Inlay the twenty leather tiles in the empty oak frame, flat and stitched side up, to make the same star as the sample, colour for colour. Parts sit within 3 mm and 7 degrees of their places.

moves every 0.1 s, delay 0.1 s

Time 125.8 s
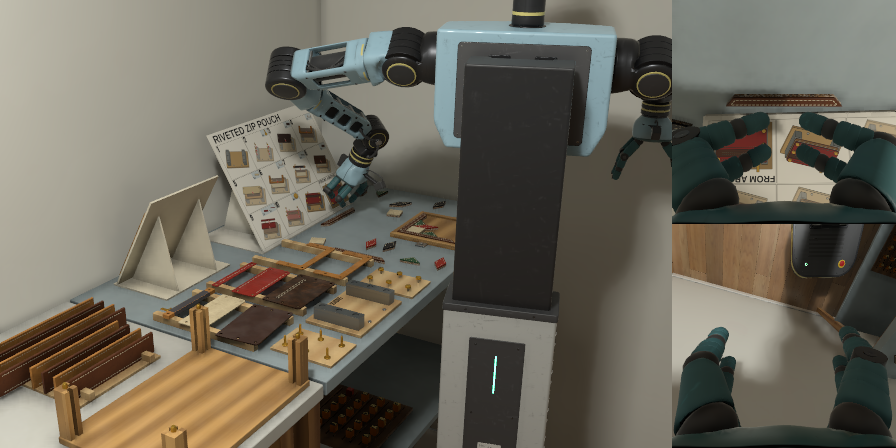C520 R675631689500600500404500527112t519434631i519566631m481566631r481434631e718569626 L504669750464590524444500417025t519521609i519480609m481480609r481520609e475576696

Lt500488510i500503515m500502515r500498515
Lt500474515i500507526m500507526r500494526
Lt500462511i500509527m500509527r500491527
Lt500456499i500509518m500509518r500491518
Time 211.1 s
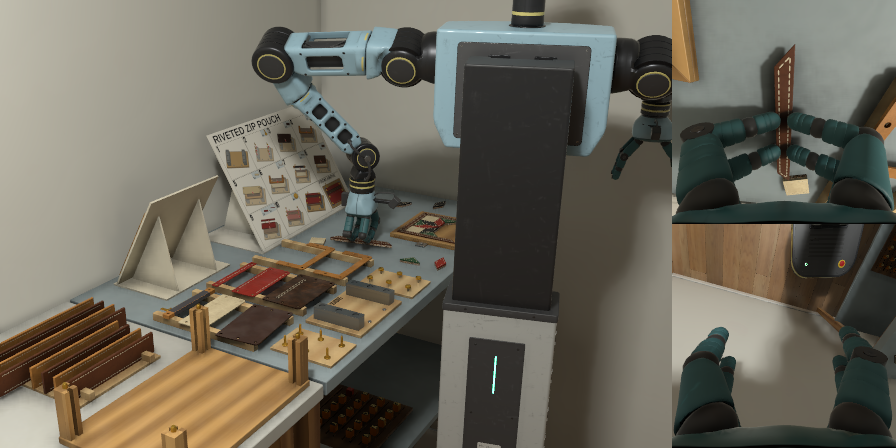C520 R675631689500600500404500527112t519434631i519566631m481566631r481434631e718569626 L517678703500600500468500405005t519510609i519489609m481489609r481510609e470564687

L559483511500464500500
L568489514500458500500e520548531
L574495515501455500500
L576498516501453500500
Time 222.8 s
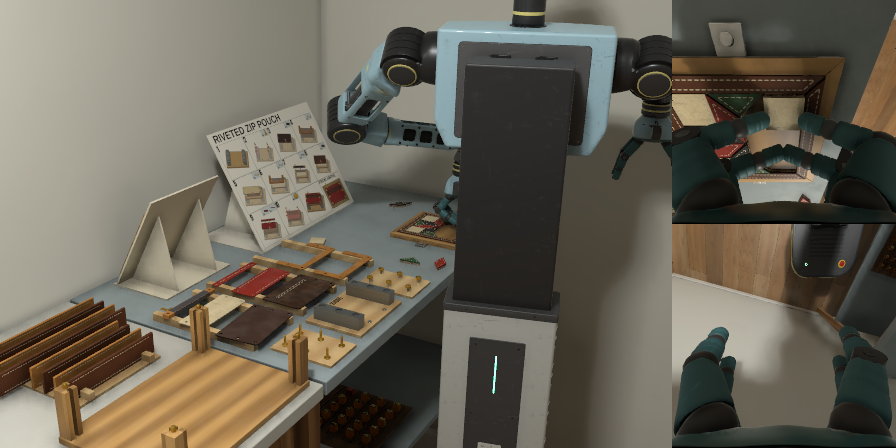C520 R675631689500600500404500527112t519434631i519566631m481566631r481434631e718569626 L578677724495600492585500447023t519519609i519480609m481494608r481505608e507606712

hold
hold
hold
L500499500t500497499i500506497m500504498r500496498
Lt500499499i500502499m500501499r500499499
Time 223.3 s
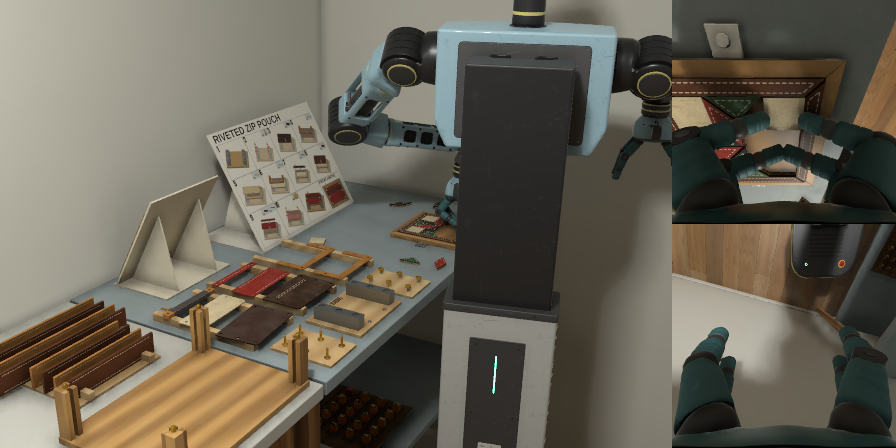C520 R675631689500600500404500527112t519434631i519566631m481566631r481434631e718569626 L578678724495600492585500447023t519520609i519480609m481494608r481505608e508606712

L500498500t500501500i500499500m500499500r500501500
L499497500t500503500i500496500m500497500r500503500
L499494499t500505501i500495501m500495500r500505500
L498490498t500506502i500494502m500483501r500518501
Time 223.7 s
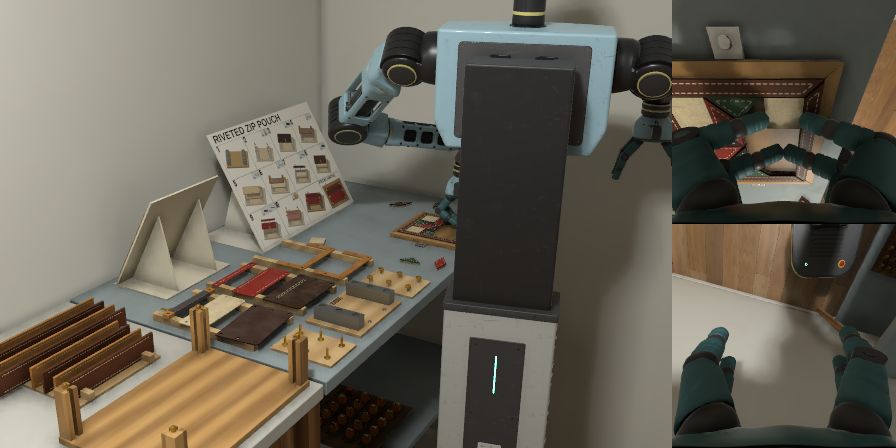C520 R675631689500600500404500527112t519434631i519566631m481566631r481434631e718569626 L578677725495600493585500447026t519521609i519478609m481492608r481507608e508606712

L494486493499506501500t500503501i500497501e495497499
L488485486498512502500t500501500i500499500
L480489477496522503500
L473494470494529505500
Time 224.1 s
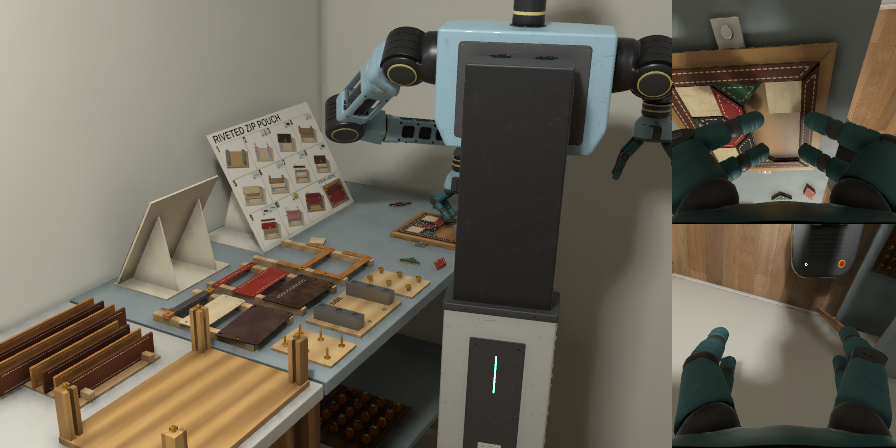C520 R675631689500600500404500527112t519434631i519566631m481566631r481434631e718569626 L576673722493599492580501440034t519525610i519475610m481477609r481523610e506605712

L468498464494536507500
L464500460494540508500
L462500457494542509500
L461500455495543510500
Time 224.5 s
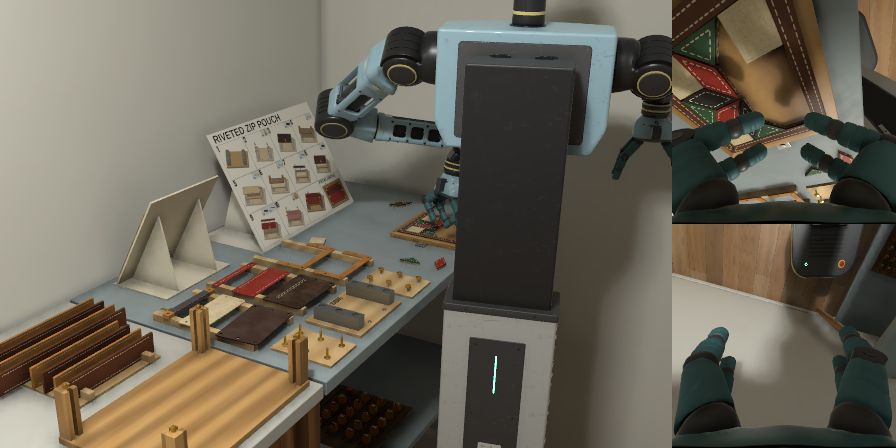C520 R675631689500600500404500527112t519434631i519566631m481566631r481434631e718569626 L563672708480598492544501410034t519525610i519475610m481475609r481525609e500601711

L462500454496543511500
L461500455498544512500
L462500455499543512500
L462500456500542511500e500501499
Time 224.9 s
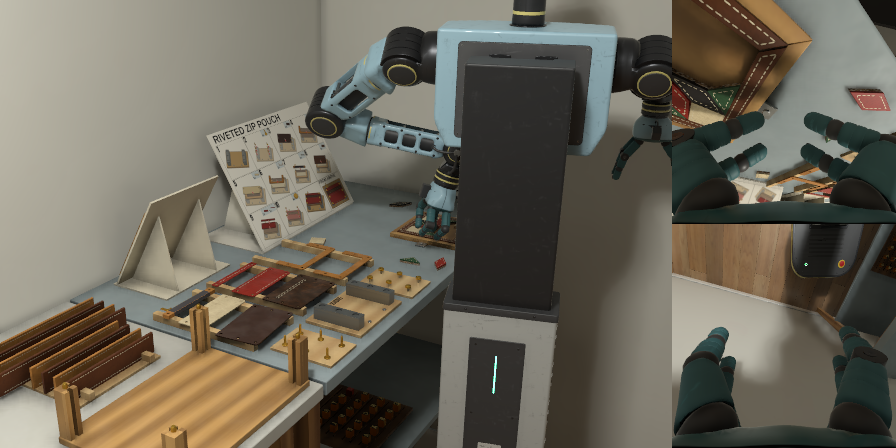C520 R675631689500600500404500527112t519434631i519566631m481566631r481434631e718569626 L552672696468595501501501400034t519525610i519475610m481475609r481525609e497600709

L467500460501537509500e506499506
L472500468502530508500e508500508
L480500478501521506500
L487500486501513504500
